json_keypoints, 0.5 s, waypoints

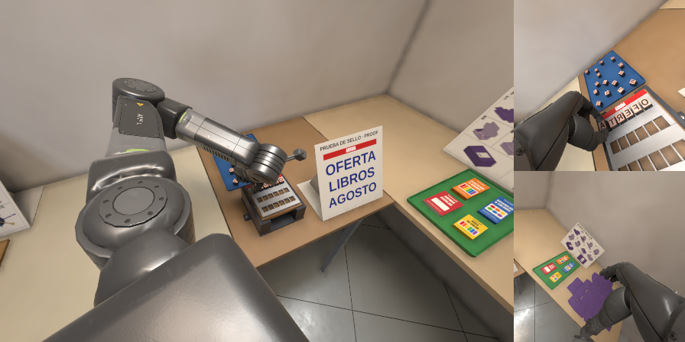R 539 -216 647, 0 0 -100, 100 0 0, 96, tips 15 -12 123, 21 106 124, 4 106 125, -13 107 122, -28 104 102. L 292 402 110, 0 0 -100, -21 -98 1, 6, tips 15 -32 124, 16 -60 125, 7 -46 63, -10 -42 56, -22 -42 51. Base. Head 52 47. Camera 41 65 624, 42 54 -73, 79 -61 0
{"right": {"points": [538.5, -215.9, 766.5, 480.6, -216.0, 646.5, 596.6, -216.1, 646.5], "thumb": [14.9, -12.0, 123.1], "index": [21.1, 105.6, 124.2], "middle": [3.9, 106.3, 125.3], "ring": [-12.6, 106.7, 121.6], "little": [-28.2, 104.4, 102.2]}, "left": {"points": [291.8, 403.1, 229.6, 288.8, 389.9, 109.6, 294.2, 415.1, 109.5], "thumb": [15.5, -31.8, 123.6], "index": [15.8, -59.7, 125.0], "middle": [6.8, -45.5, 63.1], "ring": [-10.5, -42.3, 56.0], "little": [-21.8, -41.5, 51.0]}, "base": [0.0, 0.0, 0.000], "head": [0.912, 0.812]}

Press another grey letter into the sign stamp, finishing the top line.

{"right": {"points": [538.9, -216.9, 766.2, 480.7, -216.9, 646.3, 596.7, -216.8, 646.1]}, "left": {"points": [291.4, 402.7, 223.6, 289.4, 392.7, 103.6, 293.7, 412.3, 103.6], "thumb": [16.1, -44.1, 120.0], "index": [17.6, -47.7, 120.7], "middle": [6.8, -45.2, 63.3], "ring": [-10.0, -41.8, 56.4], "little": [-20.8, -40.2, 52.3]}, "base": [-0.1, 0.2, 0.000]}
